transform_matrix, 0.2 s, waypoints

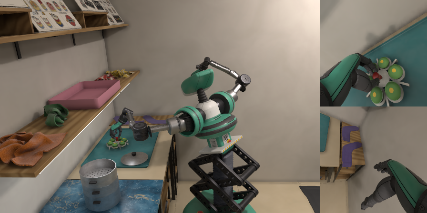R 418 -325 344, 1 0 -100, 100 0 1, 96, tips 15 -12 123, 21 106 124, 4 106 125, -13 107 122, -28 104 102. L 651 375 69, 0 1 -100, -71 -71 -1, 13, tips 15 -32 124, 23 -61 125, 6 -59 125, -10 -43 56, -22 -42 51. Base. Camera -886 1450 885, 67 -68 -31, -73 -68 -8
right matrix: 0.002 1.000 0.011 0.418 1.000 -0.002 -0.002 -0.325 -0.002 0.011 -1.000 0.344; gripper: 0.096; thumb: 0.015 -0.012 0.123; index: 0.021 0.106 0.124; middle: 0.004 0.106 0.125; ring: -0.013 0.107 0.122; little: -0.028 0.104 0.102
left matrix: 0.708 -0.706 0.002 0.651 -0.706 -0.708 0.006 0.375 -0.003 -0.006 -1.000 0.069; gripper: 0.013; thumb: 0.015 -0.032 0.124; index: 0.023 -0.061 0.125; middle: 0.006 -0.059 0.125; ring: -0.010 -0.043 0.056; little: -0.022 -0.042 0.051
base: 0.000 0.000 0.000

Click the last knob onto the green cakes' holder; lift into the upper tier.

right matrix: 0.000 1.000 0.000 0.418 1.000 0.000 0.000 -0.326 0.000 0.000 -1.000 0.344
left matrix: 0.708 -0.706 0.014 0.651 -0.706 -0.707 0.049 0.376 -0.025 -0.044 -0.999 0.063; gripper: 0.001; thumb: 0.017 -0.047 0.120; index: 0.023 -0.053 0.123; middle: 0.006 -0.053 0.122; ring: -0.010 -0.043 0.055; little: -0.021 -0.041 0.051
